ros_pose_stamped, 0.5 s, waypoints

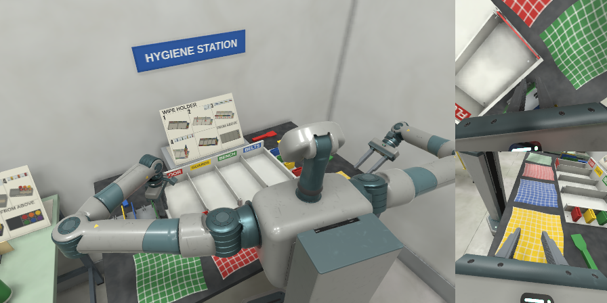R 377 -532 122, -13 76 -64, 99 17 0, 54. L 447 423 98, 0 0 -100, -91 41 0, 24. Base. Camera -376 334 982, 78 -20 -60, -28 -96 -4
right_pose: {position: {x: 0.3769, y: -0.5323, z: 0.1218}, orientation: {x: -0.584, y: -0.692, z: -0.273, w: 0.324}}
right_gripper: {position: 0.0542}
left_pose: {position: {x: 0.4468, y: 0.4227, z: 0.0984}, orientation: {x: 0.542, y: -0.840, z: 0.001, w: 0.002}}
left_gripper: {position: 0.0237}
base: {forward: 0.0000, left: 0.0000, turn_left: 0.000}

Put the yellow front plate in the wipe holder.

right_pose: {position: {x: 0.3770, y: -0.5323, z: 0.1217}, orientation: {x: -0.584, y: -0.692, z: -0.272, w: 0.325}}
left_pose: {position: {x: 0.4822, y: 0.5292, z: 0.0966}, orientation: {x: 0.261, y: -0.965, z: -0.001, w: -0.002}}
base: {forward: 0.0001, left: 0.0000, turn_left: 0.000}
